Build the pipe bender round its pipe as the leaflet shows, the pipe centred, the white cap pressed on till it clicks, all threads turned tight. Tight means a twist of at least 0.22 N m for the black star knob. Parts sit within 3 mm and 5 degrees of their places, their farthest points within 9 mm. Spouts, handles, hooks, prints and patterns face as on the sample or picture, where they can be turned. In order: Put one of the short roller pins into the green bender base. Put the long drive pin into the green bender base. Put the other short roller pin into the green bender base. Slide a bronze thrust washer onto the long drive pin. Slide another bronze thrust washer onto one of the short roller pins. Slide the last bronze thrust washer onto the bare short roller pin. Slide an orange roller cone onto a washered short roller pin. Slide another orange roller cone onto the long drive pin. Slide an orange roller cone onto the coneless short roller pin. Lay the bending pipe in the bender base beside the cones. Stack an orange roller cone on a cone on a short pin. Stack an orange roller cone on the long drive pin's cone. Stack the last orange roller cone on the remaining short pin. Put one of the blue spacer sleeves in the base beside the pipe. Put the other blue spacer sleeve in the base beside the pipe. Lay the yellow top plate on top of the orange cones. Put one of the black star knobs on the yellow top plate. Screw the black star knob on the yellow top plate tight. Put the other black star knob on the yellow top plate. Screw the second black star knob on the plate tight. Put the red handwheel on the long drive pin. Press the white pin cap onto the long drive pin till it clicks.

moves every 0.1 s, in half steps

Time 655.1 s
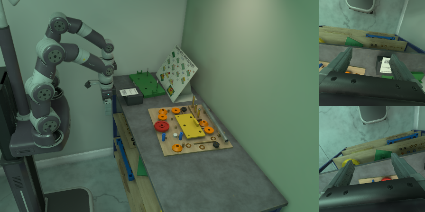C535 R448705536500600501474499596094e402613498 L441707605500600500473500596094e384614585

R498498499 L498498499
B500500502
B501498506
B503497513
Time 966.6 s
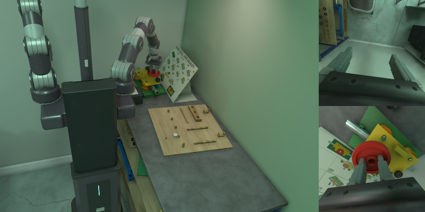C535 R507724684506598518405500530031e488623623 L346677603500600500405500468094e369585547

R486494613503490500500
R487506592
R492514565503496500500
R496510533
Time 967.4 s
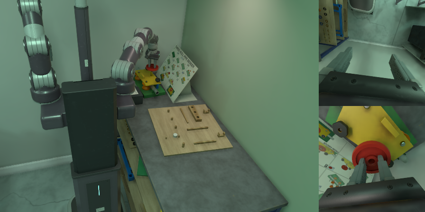C535 R504725705505598519403500525031e486642632 L346677603500600500405500468094e369585547

hold
R499506499
R499512496
R497516494
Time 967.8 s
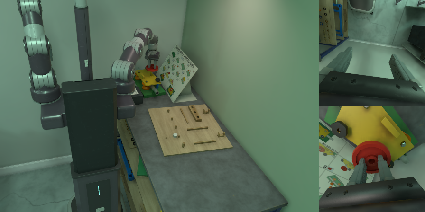C535 R504727705505598519403500525031e486643633 L346677603500600500405500468094e369585547

R497516494
R499526496
R500538497
R500552497
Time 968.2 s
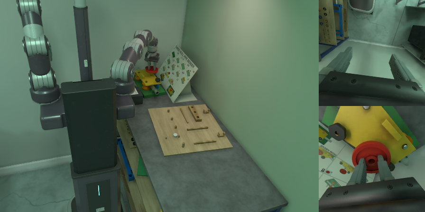C535 R504730705505598519403500525031e486646633 L346677602500600501405500468094e369585547

R500550497
R500544497
R500538497
hold
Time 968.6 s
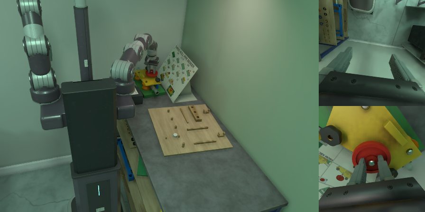C535 R504737705505598519403500525031e487651634 L346677603500600500405500468094e369585547

R500516497
hold
hold
R500506497
R500500497500498500510
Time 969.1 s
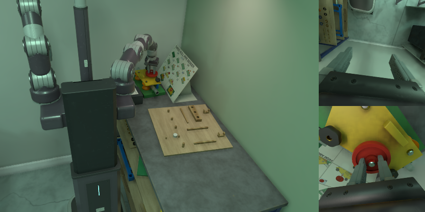C535 R504738705505598519403500525031e487652634 L346677602500600500405500468094e369585547

R500500497500498500508
R500494497500500500500
R500472494
R503450489500502500500
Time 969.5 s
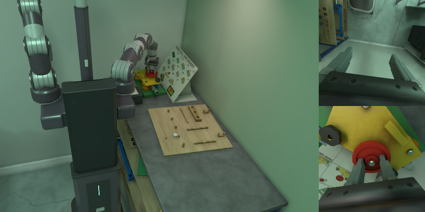C535 R504736705505598519403500524039e487649634 L346677603500600500405500468094e369585547

R508452458501506501500
R515470422501512501497
R521488397501516501500
R527498388501518501500
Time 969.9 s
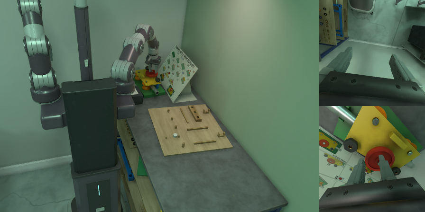C535 R507730692505598520405499531036e489632627 L346677603500600500405500468094e369585547

R529506385501520501500
R532512385500522500500
R535516385500524500500
R534516387500524500500
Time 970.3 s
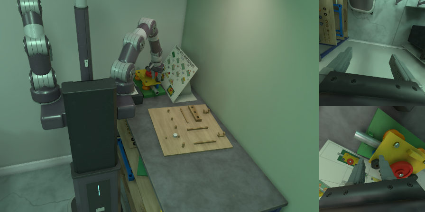C535 R514732669508597521411497545036e493622618 L346677603500600500405500468094e369585547

R534516387500526500500
R532516385500528500500
R535516385500530500500
R535516385501530499500e542488466 Le500502500
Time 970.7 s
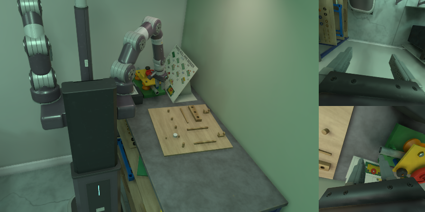C535 R521736646512597520421497562036e500618610 L346677603500600500405500468094e369585547

R537516387503532500500e547494465
R538516385503534500500e549500459
R539516384501538499500e551504452
R539514384500538497500e548508449
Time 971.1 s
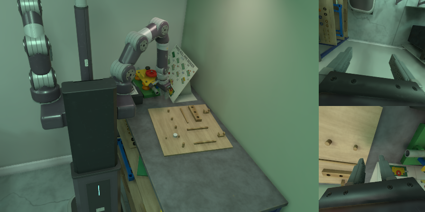C535 R529739624517597519439495579036e509617601 L346677603500600500405500468094e369585547

R538514385499540499500e548510446
R537514384497540497500e547510445
R537514387496540496500e545512443
R534514390496540496500e541514442
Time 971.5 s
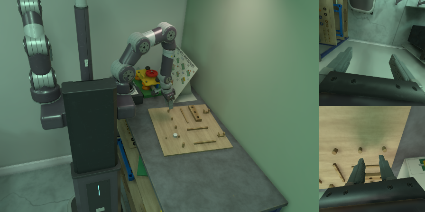C535 R537742601523597513463497593036e519618590 L346677603500600500405500468094e369585547

R529514391496542496500e538516439
R527516391496542496500e537518438
R525518392496540496500e537520435
R524520394496540496500e537522432
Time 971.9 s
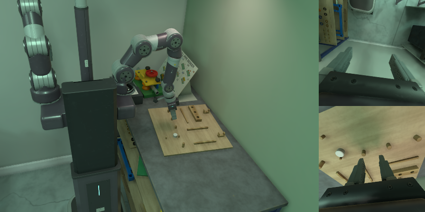C535 R543745581527596505487499599036e527622576 L346677603500600500405500468094e369586547

R520522398497540497500
R517526404497538497500
R513528419497532497500
R508526441497524497500
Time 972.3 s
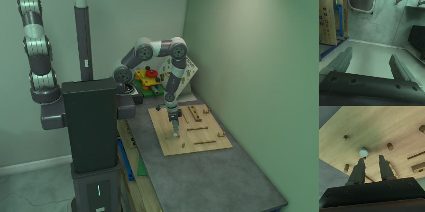C535 R547751559528596496516500599036e532627562 L346677602500600500405500468094e369585547

R503518469
R500508489
hold
hold
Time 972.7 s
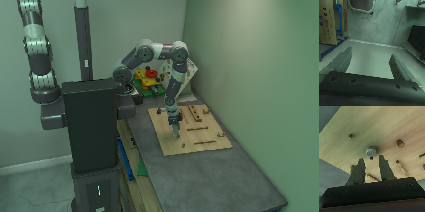C535 R548754555529596493522500598036e534630559 L346677602500600500405500468094e369585547

R494518500500502500500
R493538501501502499500
R494538500501502499500
R497524500
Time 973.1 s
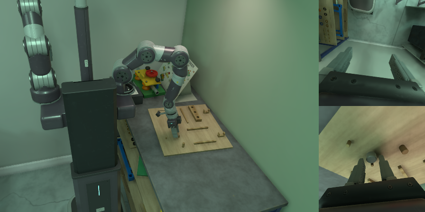C535 R547759555529595493523500597036e536636559 L346677602500600500405500468094e369585547

hold
hold
R499498499
R499498499500500500464
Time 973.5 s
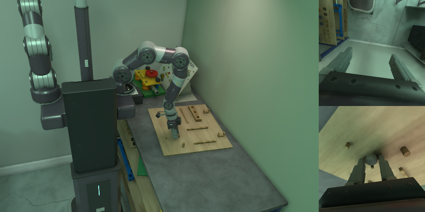C535 R547761556529595493523500597036e536638559 L346677603500600500405500468094e369585547

hold
hold
hold
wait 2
R499484501
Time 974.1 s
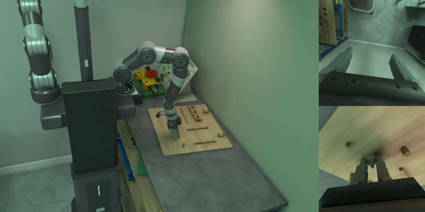C535 R547761555529595493523500597025e536637559 L346677603500600500405500468094e369585547

R497458503
R496446521500492500500
R492450548500480500500
R487462575501470501500
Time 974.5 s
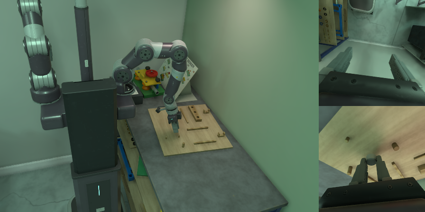C535 R547752560530595495517500599025e532628563 L346677602500600501405500468094e369585547

R485468592503464500500
R482474600503460500500
R480476602503458500500
R476478603501458501500
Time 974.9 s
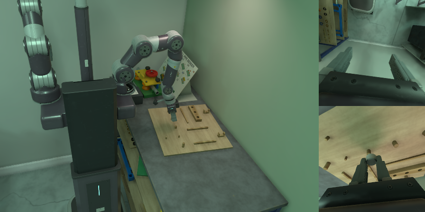C535 R543746580530595503490500599025e526623578 L346677603500600500405500468094e369585547

R473478603503458503500
R471480606504460501500
R469482610504460501500
R466482610506460503500
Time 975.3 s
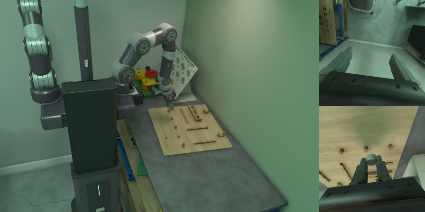C535 R538743599527596511466499594025e518619591 L346677603500600500405500468094e369585547

R465482612504458504500
R463480610503460503500
R462480612501460501500
R462480612503462500500
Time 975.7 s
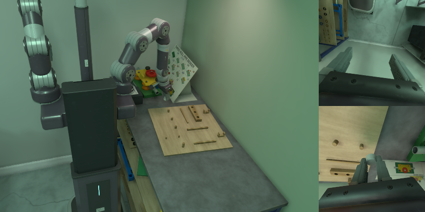C535 R531739622521596520441497580025e508616602 L346677603500600500405500468094e369585547

R462480612501464499500
R463478610500468500500
R462478612500468500500
R462478612501470499500
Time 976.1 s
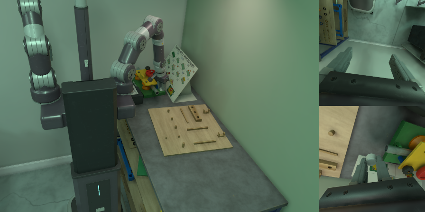C535 R523735645516596524423497564025e500616610 L346677603500600500405500468094e369585547

R462478615500472497500
R462476612500474497500
R463478610501474499500
R463478610501476499500
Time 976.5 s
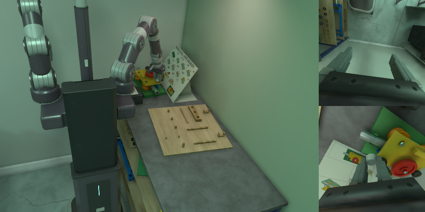C535 R515730671512596526411499545025e493620618 L346677603500600500405500468094e369585547

R463480610500478500500
R466484610500478500500
R469490610501480499500
R473498598503482497500
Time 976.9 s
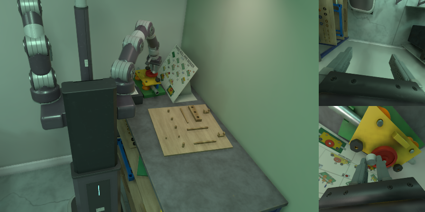C535 R508727694508596527405500531025e488629627 L346677603500600500405500468094e369585547

R479508578503486497500
R487512550
R494506520
hold
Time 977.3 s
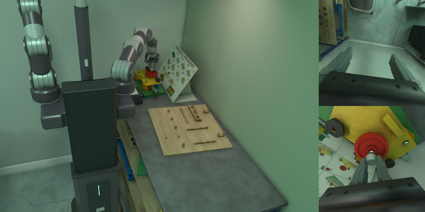C535 R505729706508596528403500525025e486640631 L346677603500600500405500468094e369585547

hold
hold
R499498499
R499500499
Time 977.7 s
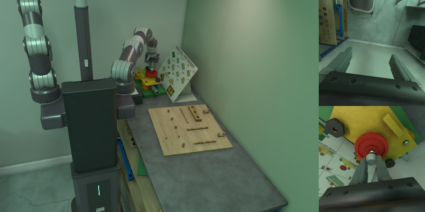C535 R505729706508596528403500525025e486640631 L346677603500600500405500468094e369585547

R497506497
R494512494501498501500
R496514496
R499514496
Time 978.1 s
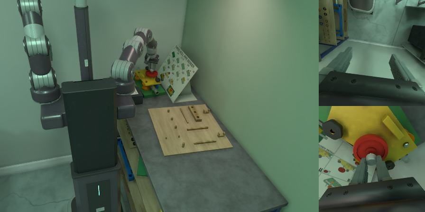C535 R504731706507596529403500524025e486641632 L346677603500600500405500468094e369585547

R499514496
R497514497
R499522499
R500522500
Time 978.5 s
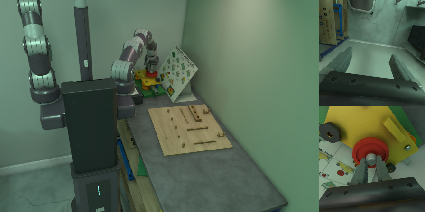C535 R504734706507596529403500524025e486643632 L346677603500600500405500468094e369585547

R500524497
R500530497
R500530497
hold
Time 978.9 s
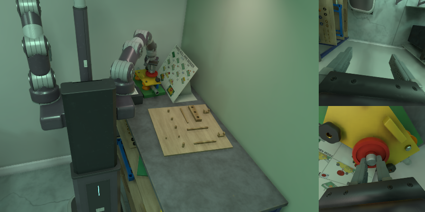C535 R504734706507595530403500524025e486644632 L346677602500600501405500468094e369585547

hold
hold
R501514499
R500502500496500501510
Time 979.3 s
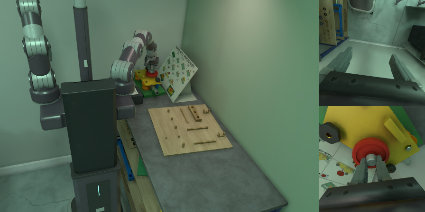C535 R504735706507595530403500524025e486644632 L346677602500600501405500468094e369585547

R500500500497500500509
R500498500500500500500
hold
R500488492500500500540
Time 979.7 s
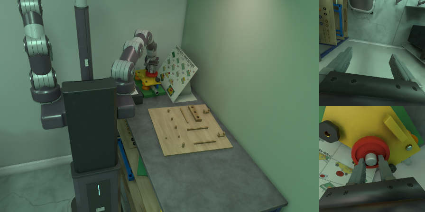C535 R504735706507596529403499524034e486644632 L346677603500600500405500468094e369585547

R500472489500502500540
R503454480500502500540
R511446452500506500521
R518448422500508500500
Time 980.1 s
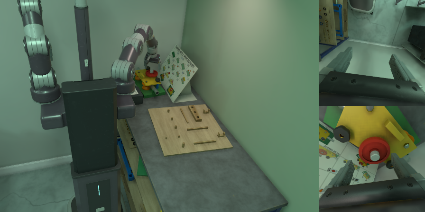C535 R506727700508595529404500527094e487635629 L346677603500600500405500468094e369585547

R522450404500510500500
R522452404500510500500
R520458418497508500500
R514470441497506500500
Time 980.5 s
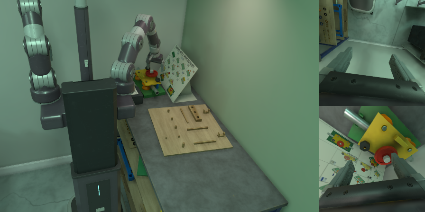C535 R510718682509595529406499533094e489617619 L346677602500600500405500468094e369585547

R507484467
hold
R499498496
hold
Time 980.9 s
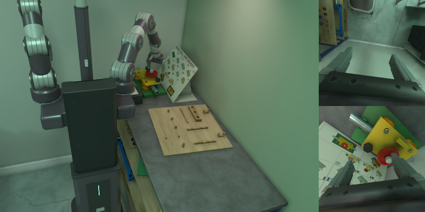C535 R511717680510596528406500534094e489615616 L346677603500600500405500468094e369585547

hold
hold
hold
hold
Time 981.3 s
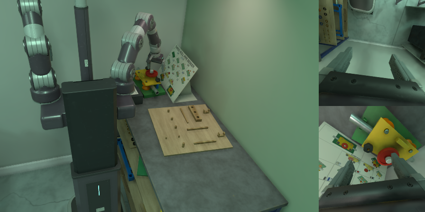C535 R511717679510596528406500534094e489614616 L346677603500600500405500468094e369585547

hold
hold
hold
hold
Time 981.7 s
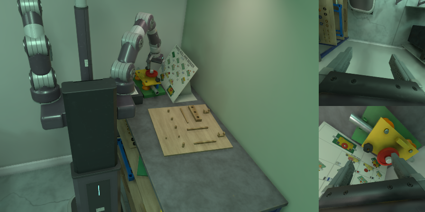C535 R511717679510596528406500534094e489614616 L346677603500600500405500468094e369585547

hold
hold
hold
hold
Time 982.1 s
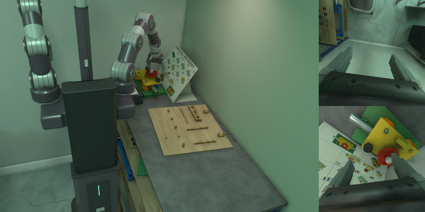C535 R511717679510596528406500534094e489614616 L346677603500600500405500468094e369585547

done
